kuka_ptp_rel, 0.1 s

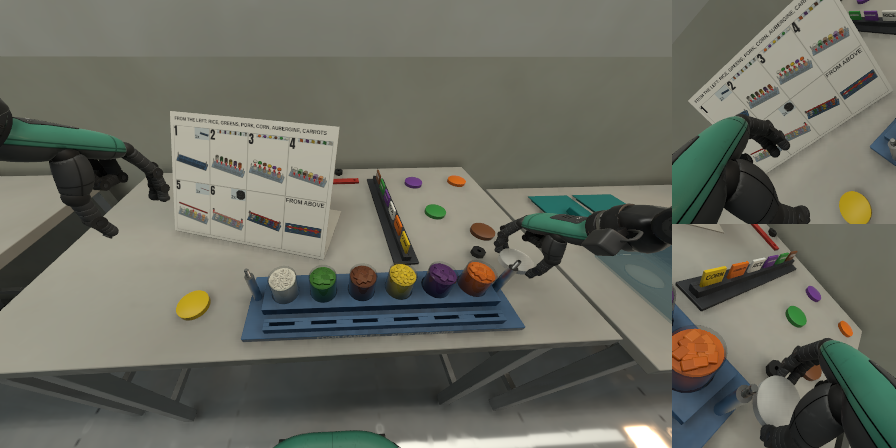R joints 105 105 -101 124 83 -50 5, 425 -386 74, 2 0 -100, 96 27 2, 51, tips 15 12 124, 24 78 125, 6 79 125, -10 40 60, -21 39 54. L joints 98 89 -63 132 90 -78 30, 410 270 233, 0 1 -100, -97 26 0, 64, tips 15 -7 125, 24 -86 126, 6 -86 126, -10 -40 66, -22 -39 59. Torso joints 228. Base. Head -2 34. Camera 151 -4 434, 73 -3 -68, -4 -100 1

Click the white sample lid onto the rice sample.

R: PTP_REL {A1 -0.16, A2 -4.48, A3 0.73, A4 -1.61, A5 -1.28, A6 -0.59, A7 3.54}
R: GRIP(36.8)
R: SET_little({little_x -0.4, little_y 1.0, little_z -1.2})
L: PTP_REL {A1 -0.02, A2 -0.05, A3 -0.03, A4 -0.06, A5 -0.03, A6 0.01, A7 -0.02}
